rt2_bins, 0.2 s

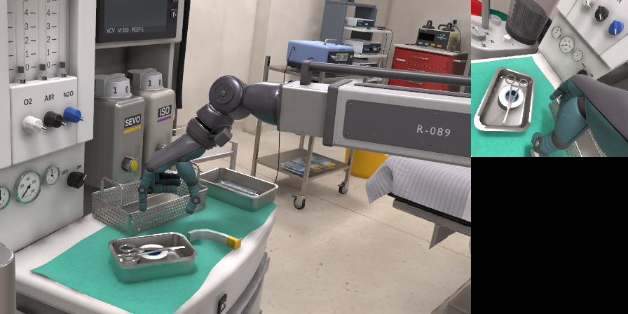R 627 -223 83, -6 5 -100, 100 1 -5, 43, tips 15 5 121, 15 90 121, 6 36 87, -9 31 78, -19 32 70. Camera 563 635 463, -6 -95 -30, -99 2 11

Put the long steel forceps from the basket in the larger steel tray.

0 133 115 128 129 124 157 137 128 128 128 128 128 128 128 128 128 128 128 128 128 128 128
